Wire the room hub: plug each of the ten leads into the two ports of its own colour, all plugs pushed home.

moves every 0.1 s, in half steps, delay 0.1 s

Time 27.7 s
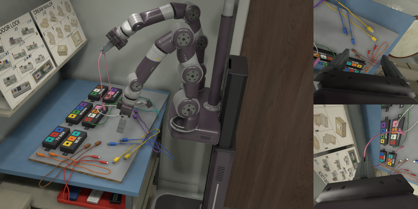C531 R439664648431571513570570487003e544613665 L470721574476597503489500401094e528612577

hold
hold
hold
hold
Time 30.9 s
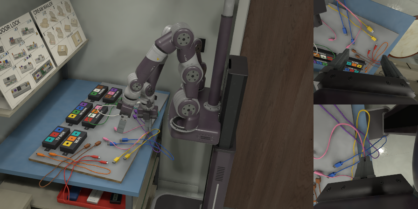C531 R503751606511599498598489482003e523635634 L470721574476597503489500401094e529612577

R513538498497500495500
R506518500
hold
R502498501
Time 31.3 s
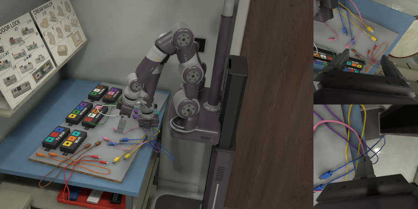C531 R506761605516599497597483482003e519642629 L470721574476597503489500401094e529612577

hold
R502498501500498500515 L498500506500502500460
L482508527500516500460
R502496501 L469516549500530497460
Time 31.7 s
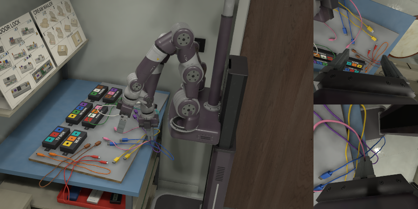C531 R506761605516599497597483483003e519642629 L469721575476597503488500401082e528613577

R500480503 L461520561500536497482
R496460505 L458520564498536499500
R487432510500502500500 L460518563498536499500
R480412517500506500500 L460518563501538498500
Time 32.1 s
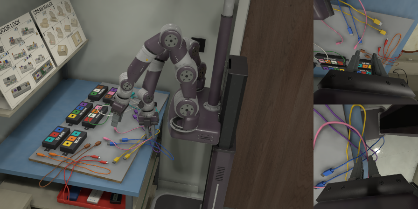C531 R505757605516599497597483483018e520639631 L461726586479598508464500407036e517616580

R482420540499518502500 L460518563501538498500
R487444562497528503518 L461518561500536500500
R492464572496534505500 L460518563500536500500
R496476573496536505500 L461518561498536499500
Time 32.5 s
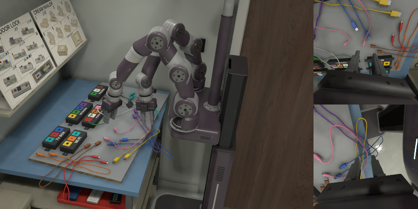C531 R501741613514599493594484471036e525628643 L452730599484598512440500420036e505621585

R499482572499538504500 L459518560498538499500
R499484572500538506500 L459518560500538500500
R497484571500538506500 L459520560500536500500
R499484570500538506500 L459520560499536502500
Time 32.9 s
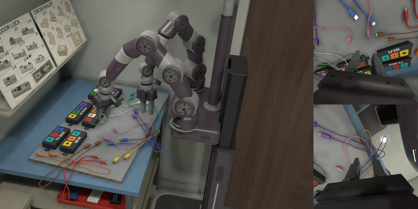C531 R499736628508599487583487446036e531622655 L443735612490598514420501440036e495628591

R499486572499536507500 L461518559499536502500
R499486572499536507500 L461518559500536500500
R500484574500538506500 L459518560500538500500
R497484574503538505500 L459520557499538502500
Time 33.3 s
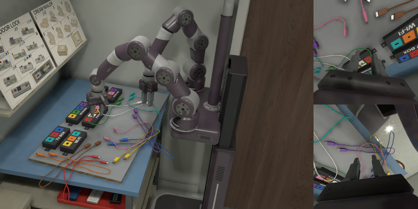C531 R499733644499599485566489426036e537618664 L433739625495599515407501464036e486637598

R497486574503536505500 L459524557499536502500
R497486574503536505500 L462528554499534502500
R497484574503538505500 L471532541499526502500
R499484575503538505500 L482534524500516503500
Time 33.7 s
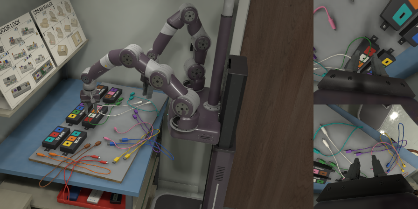C531 R498729660491599486543492410036e544616670 L424745638499599514400501491036e478650606

R500484574505536507500 L494522510502508501500
R500484574505538507500
R499484575506538505500
R499484575506538505500
